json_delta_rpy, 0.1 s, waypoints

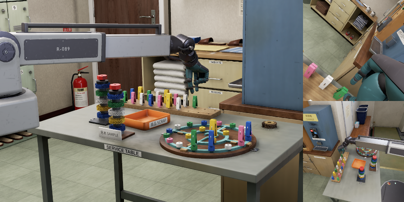R 902 55 99, 0 0 -100, 96 29 0, 8, tips 15 29 122, 15 67 123, 6 36 87, -8 31 78, -19 32 70. Base. Camera -477 -1365 542, 61 75 -24, 77 -63 -3

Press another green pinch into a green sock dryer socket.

{"arm": {"position": {"x": 2.6, "y": 1.1, "z": -34.3}, "rotation": {"roll": 0.0, "pitch": 0.0, "yaw": 0.4}, "grip": 0.01, "thumb": {"thumb_x": 0.0, "thumb_y": 4.0, "thumb_z": 0.0}, "index": {"index_x": 1.0, "index_y": -5.0, "index_z": -1.0}, "middle": {"middle_x": -0.2, "middle_y": 0.0, "middle_z": -0.3}, "ring": {"ring_x": 0.0, "ring_y": 0.1, "ring_z": -0.6}, "little": {"little_x": 0.2, "little_y": 0.1, "little_z": 0.2}}, "base": {"forward": 0.0, "left": 0.3, "turn_left": 0.0}}
